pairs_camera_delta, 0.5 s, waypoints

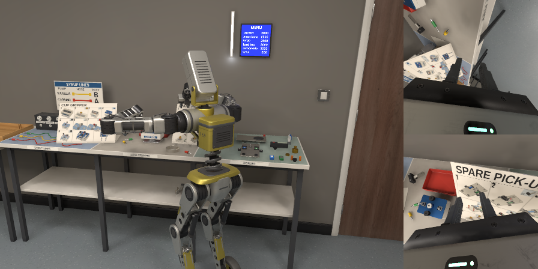R -124 -204 2277, -17 50 85, 97 -6 23, 38. L -475 -19 2003, -45 57 69, -27 66 -71, 39. Base. Camera 1591, 1 -96 -29

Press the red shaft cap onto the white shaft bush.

R: position x=+183 y=-71 z=-14 rotation rx=-1.6 ry=+16.2 rz=+4.3 | L: position x=+0 y=+0 z=+0 | base forward=+0 left=+0 turn_left=+0.0
